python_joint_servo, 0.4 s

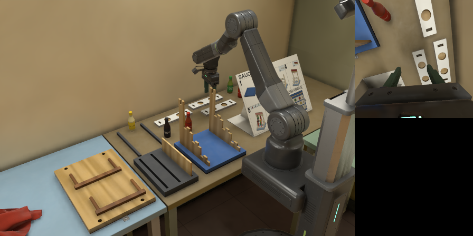R joints 2 51 71 0 59 -81, 640 -83 957, 0 1 -100, 98 -19 -1, 69. Torso joints 521. Base. Camera -660 986 1844, 71 -47 -53, -56 -83 -3
arm.servo_j([0.033, 0.885, 1.236, 0.007, 1.024, -1.412])
arm.gripper.move(0.069)
torso.move(0.521)
base.move(0.000, 0.000, 0.000)

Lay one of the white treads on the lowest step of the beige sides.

arm.servo_j([0.147, 1.035, 1.125, 0.001, 0.980, -1.718])
